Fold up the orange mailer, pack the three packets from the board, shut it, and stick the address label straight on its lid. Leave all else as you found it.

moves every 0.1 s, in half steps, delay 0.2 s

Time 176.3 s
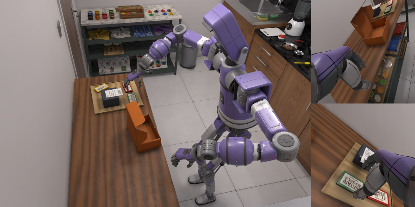C542 R466767585500600500403500475072t514503625i521590626m504590625r487591621e544689632 L537759426500600500588500453040t515481624i521426626m504425626r487425622e627690400

Re508538514 L500498500e509534504
R500500500e506540511 Le508538503
Re506542509 L500502500e506540503
R498500500e505536507 Le506534503
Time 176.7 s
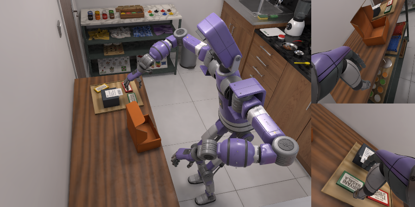C542 R466767585500600500403500475072t514503625i521590626m504590625r487591621e546697636 L537759426500600500588500453040t515481624i521426626m504425626r487425622e629697400

Re503530505 Le504528503
R500504500e501526504 L500502500e502524502
Re502518502 L500502500e500516502
L500502500e502510500
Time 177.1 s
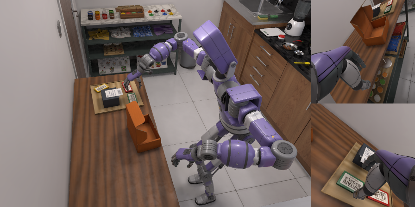C542 R465768585500600500403500475072t514503625i521590626m504590625r487591621e547705638 L537759426500600500588500453040t515481624i521426626m504425626r487425622e630704401

hold
hold
hold
hold
hold
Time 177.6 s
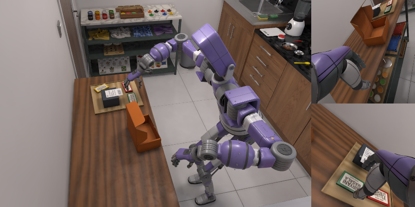C542 R466768585500600500403500475072t514503625i521590626m504590625r487591621e547707638 L537759426500600500588500453040t515481624i521426626m504425626r487425622e630707401

R500524500
R500546500
R500558500
R500554500
R500554500
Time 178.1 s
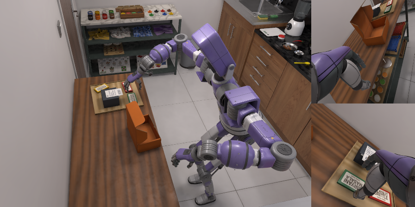C542 R466771585500600500403500475072t514503625i521590626m504590625r487591621e546708638 L537759426500600500588500453040t515481624i521426626m504425626r487425622e630707401

R500554500
R494548499
R490538498
R490530498
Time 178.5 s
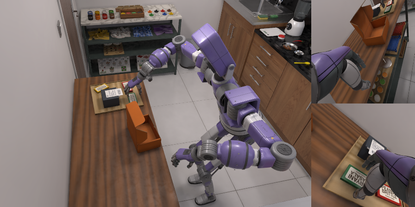C542 R466783585500600500403500475072t514503625i521590626m504590625r487591621e544711636 L537759426500600500588500453040t515481624i521426626m504425626r487425622e630707401

R492524499
R494516499
hold
hold
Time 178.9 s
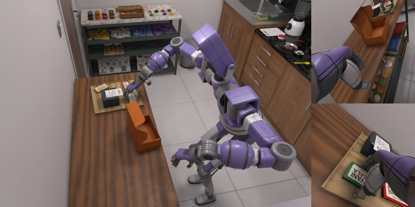C542 R464790584500600500403500475072t514503625i521590626m504590625r487591621e541713634 L537759426500600500588500453040t515481624i521426626m504425626r487425622e630707401

hold
Rt501504500i500496500m500495500r500495500
hold
Rt500504500i500496500m500495500r500495500
Rt500504500i500496500m500495500r500495500
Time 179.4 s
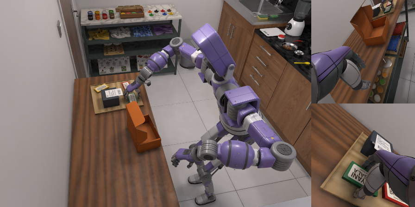C542 R463791584500600500403500475068t515505625i521588626m504588625r487588621e541713634 L537759426500600500588500453040t515481624i521426626m504425626r487425622e630707401

Rt500504500i500496500m500495500r500495500
Rt500504500i500496500m500495500r500495500
Rt500504500i500495500m500495500r500495500
Rt500499500i500495500m500499500r500495500
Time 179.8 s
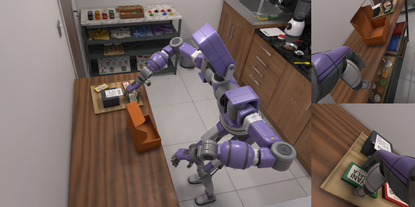C542 R463791584500600500403500475058t515510625i521583626m504582625r487582621e541713634 L537759426500600500588500453040t515481624i521426626m504425626r487425622e630707401

Ri500495500m500501500r501500500
Rt500503500i500499500m500499500r501500500
Rt500511499i500498499m500497499
Rt501516499i500496499m500495499r500498500
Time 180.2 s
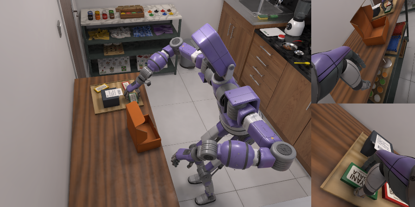C542 R463791584500600500403500475057t515508625i521579626m504581625r488579622e541713634 L537759426500600500588500453040t515481624i521426626m504425626r487425622e630707401

Ri500494499
Rt500514499i500492500m500494500
Ri500492499m500494499
hold
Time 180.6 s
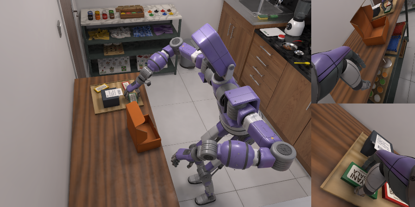C542 R463791584500600500403500475053t516512625i521579625m504579625r488579622e541713634 L537759426500600500588500453040t515481624i521426626m504425626r487425622e630707401

Rr500498500
R504474501
R508430501
R515400497
R526394482e524474515
R536416458500498500500e515476509
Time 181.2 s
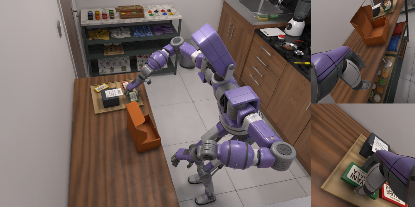C542 R464788584500600500403500475053t516511625i521579625m504579625r488579622e543712636 L537759426500600500588500453040t515481624i521426626m504425626r487425622e630707401

R547452429500496498500e494484497
R553478408500496498500e476490485
R557490401500496500500e464490477
R555494398500496500500
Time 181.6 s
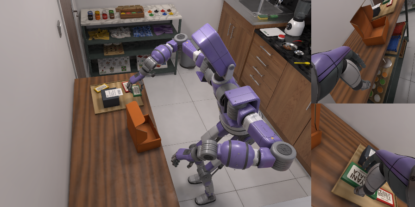C542 R471768576500600500404500474053t516511625i521579625m504579625r488579622e546707637 L537759426500600500588500453040t515481624i521426626m504425626r487425622e630707401

R553496400500496498500
R550498395500496498500
R542504394500496500500
R536506393498496500500t498514498r500498499e427492422
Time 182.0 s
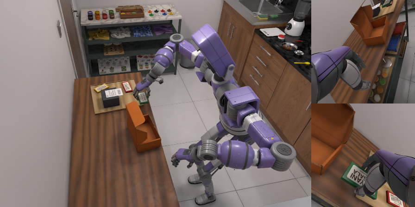C542 R483766555500600500404500471053t516511625i521579625m504579625r488579622e537705631 L537759426500600500588500453040t515481624i521426626m504425626r487425622e630707401

R534508390498494500500e428492414
R528510389e431496402
R518514389500496500500e436504393
R502514391500496500500e447506391
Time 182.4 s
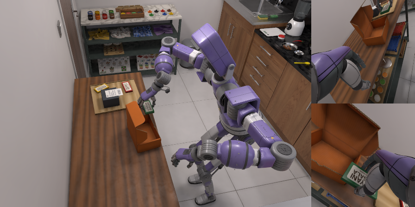C542 R491767533500600500405500468053t515511624i521579625m504579625r488579621e522704615 L537759426500600500588500453040t515481624i521426626m504425626r487425622e630707401

R488516390500496500500e457510392
R483514414498496500500e472512418
R489506457t501514499r500498500
hold
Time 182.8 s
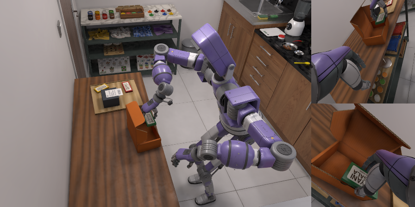C542 R493770510500600500406500466053t514511624i521579625m504579625r488579621e510705592 L537759426500600500588500453040t515481624i521426626m504425626r487425622e630707401

hold
hold
hold
hold
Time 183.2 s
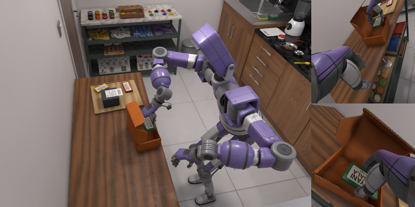C542 R492771504500600500406500465053t515511624i521579625m504579625r488579621e509706587 L537759426500600500588500453040t515481624i521426626m504425626r487425622e630707401

R500500502
hold
hold
hold
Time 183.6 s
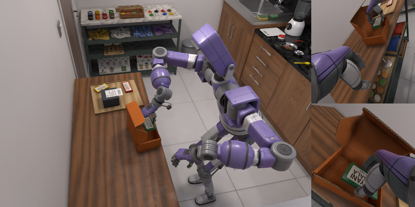C542 R491771504500600499406500465053t515511624i521579625m504579625r488579621e509706588 L537759426500600500588500453040t515481624i521426626m504425626r487425622e630707401

R481516484
R462534473
R466554473
R481562484e496532477
R493566493
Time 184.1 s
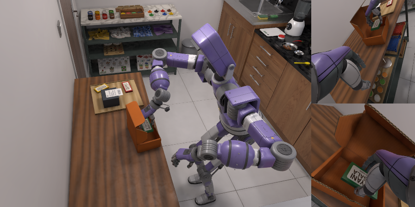C542 R488774502500600500406500465053t515511624i521579625m504579625r488579621e508708585 L537759426500600500588500453040t515481624i521426626m504425626r487425622e630707401

R498564500
R500552500
R500534500
R500516500
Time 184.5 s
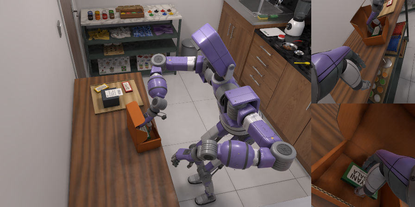C542 R485788500500600500406500465053t515511624i521579625m504579625r488579621e508716581 L537759426500600500588500453040t515481624i521426626m504425626r487425622e630707401

hold
hold
hold
R500500500
Rt500507500i500497500m500498500r500499500
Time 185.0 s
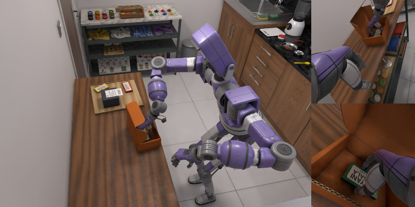C542 R485792500500600500406500465053t515511624i521579625m504579625r488579621e508719580 L537759426500600500588500453040t515481624i521426626m504425626r487425622e630707401

Rt500499500i500499500m500499500r500499500
Ri500501500m500501500r500501500
Rt500499500i500502500m500502500r500502500
Rt500499500i500503500m500503500r500503500
Rt500498500i500503500m500503500r500504500
Rt500493500i500509500m500509500r500510500
Ri500509500m500510500r500510500
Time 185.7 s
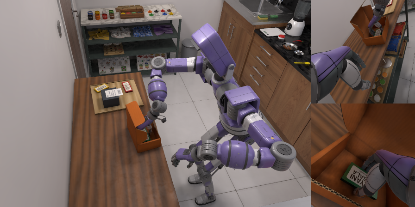C542 R485792500500600500406500465058t515508624i521581625m503581625r488581621e508719580 L537759426500600500588500453040t515481624i521426626m504425626r487425622e630707401

Rt500496500i500507500r500508500
hold
hold
hold
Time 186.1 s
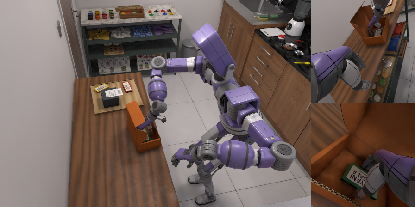C542 R485792500500600500406500465074t515502624i521591625m503591625r488592621e508719580 L537759426500600500588500453040t515481624i521426626m504425626r487425622e630707401

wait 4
R504476503
R511434508e498452512
R521406520
R534406539
R537426562
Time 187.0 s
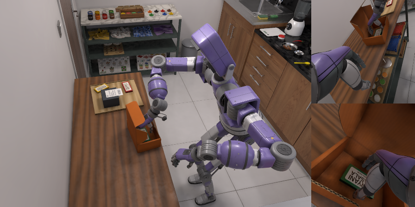C542 R486789500500600499406500465074t515502624i521591625m503591625r488592621e508715582 L537759426500600500588500453040t515481624i521426626m504425626r487425622e630707401

R532448583
R518468599e541476599
R503482608e552484603
R488488612e564492607
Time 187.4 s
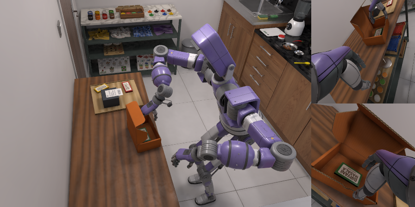C542 R493770512500600499406499465074t515502624i521591625m503591625r488592621e511706596 L537759426500600500588500453040t515481624i521426626m504425626r487425622e630707401

R476492607502500498500e568502598
R468490608e575502591
R466494606e575504579
R472494586
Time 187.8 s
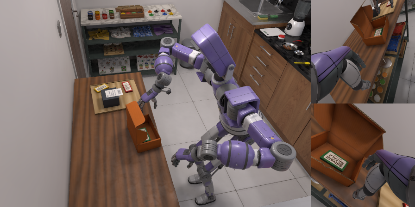C542 R491767535500600500406500465074t515502624i521591625m503591625r488592621e524704618 L537759426500600500588500453040t515481624i521426626m504425626r487425622e630707401

R489498541
R496498509
hold
hold
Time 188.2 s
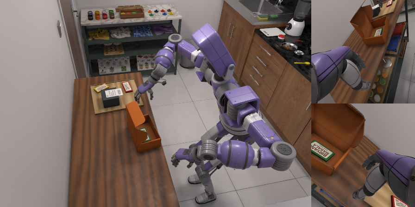C542 R486766552500600500406500465074t515502624i521591625m503591625r488592621e536705630 L537759426500600500588500453040t515481624i521426626m504425626r487425622e630707401

hold
B499497502
B499494505
B499491508
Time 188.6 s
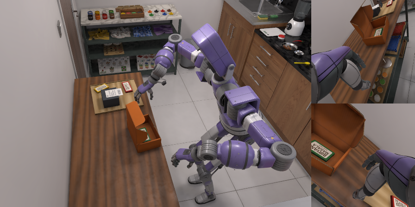C542 R486766552500600500406500465074t515502624i521591625m503591625r488592621e536705630 L537759426500600500588500453040t515481624i521426626m504425626r487425622e630707401

B498488510
B497485513
B497483515
B497480518
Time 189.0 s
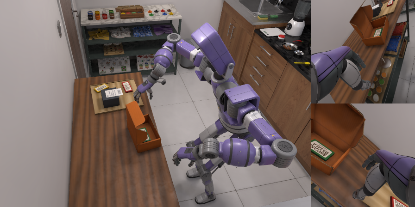C542 R485766553500600500407500463074t515502624i521591625m503591625r488592621e533705632 L539759429500600500589500455040t515481624i521426626m504425626r487425622e632707405

B496477520
B496474522
B496472524
B495470526
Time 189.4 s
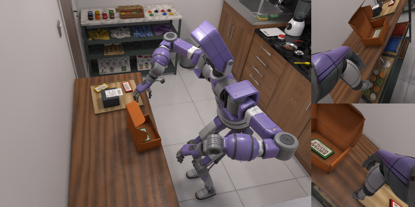C542 R483766554500600500409500458074t515502624i521591625m503591625r488592621e528705636 L544759433500600500591500459040t515481624i521426626m504425626r487425622e638707415

B495468528
B495466529
B495465530
B494462533
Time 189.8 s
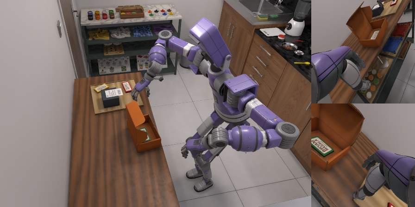C542 R481766558500600500413500451074t515502624i521591625m503591625r488592621e519705642 L551759442500600500594500467040t515481624i521426626m504425626r487425622e645707430

B494461533
B494461534
B494460534
B494460535
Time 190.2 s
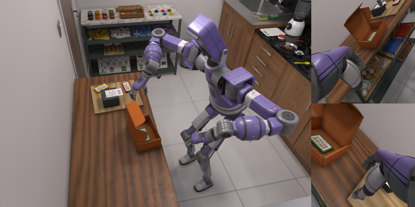C542 R477766561500600500418500443074t515502624i521591625m503591625r488592621e507705649 L558759453500600500597500476040t515481624i521426626m504425626r487425622e653707449

B494458536
B494458536
B494458536
B494459536
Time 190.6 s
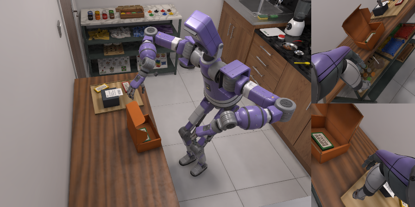C542 R473766565500600500424500435074t515502624i521591625m503591625r488592621e494705655 L564759465500600500599500486040t515481624i521426626m504425626r487425622e659707471

B494460535
B494460535
B494460534
B494462532
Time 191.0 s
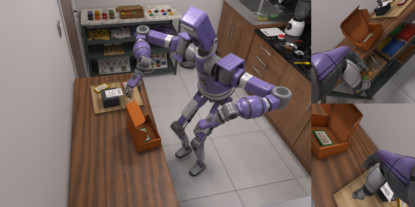C542 R468766567500600500431500427074t515502624i521591625m503591625r488592621e480705659 L570759477500600500600500496040t515481624i521426626m504425626r487425622e664707493

B494463531
B494465530
B495467529
B495470527
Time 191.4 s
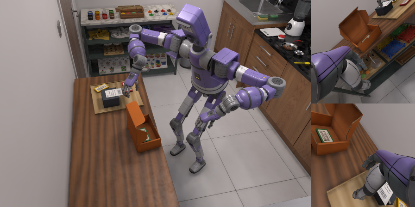C542 R464766570500600500439500421074t515502624i521591625m503591625r488592621e467705663 L573759490500600500600500506040t515481624i521426626m504425626r487425622e665707515

B496472525
B496474523
B496476520
B496479518
